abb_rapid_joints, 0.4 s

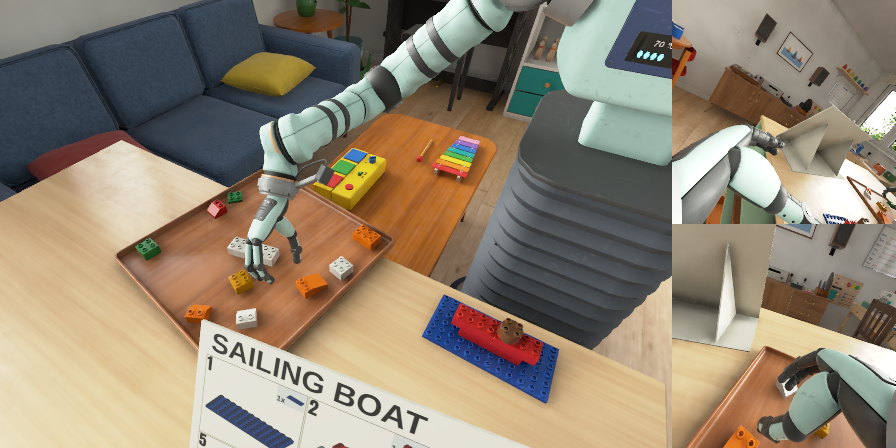R joints 7 42 6 91 74 -65 36, 483 -411 85, 11 43 -90, 97 -26 -1, 44, tips 12 11 104, 18 68 105, 4 67 105. L joints 2 80 -45 106 24 39 96, 362 278 153, 10 -98 -16, -99 -11 5, 81, tips 13 10 103, 18 -89 104, 3 -89 105. Torso joints 287. Base. Camera 754 -138 549, -61 -38 -70, -53 85 0
T_ROB_R: MoveAbsJ [7.1,42.2,6.3,91.1,74.3,-65.0,36.0], vmax, fine, tool0;
T_ROB_R: g_MoveTo 43.6;
T_ROB_R: Set_thumb [12.4,11.3,104.1];
T_ROB_R: Set_index [18.0,67.8,105.0];
T_ROB_R: Set_middle [3.8,67.3,104.5];
T_ROB_L: MoveAbsJ [2.1,79.5,-44.8,106.5,24.1,39.2,96.4], vmax, fine, tool0;
T_ROB_L: g_MoveTo 80.6;
T_ROB_L: Set_thumb [12.7,10.3,103.3];
T_ROB_L: Set_index [17.8,-89.0,104.3];
T_ROB_L: Set_middle [3.4,-89.5,105.3];
Set_torso [287.1];
Set_base [0.0,0.0,0.0];

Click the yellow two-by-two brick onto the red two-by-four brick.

T_ROB_R: MoveAbsJ [12.1,43.1,9.1,75.0,76.3,-59.9,27.9], vmax, fine, tool0;
T_ROB_R: g_MoveTo 43.7;
T_ROB_R: Set_thumb [12.3,11.3,104.1];
T_ROB_R: Set_index [18.0,68.0,105.0];
T_ROB_R: Set_middle [3.9,67.4,104.5];
Set_base [0.0,-0.1,0.0];
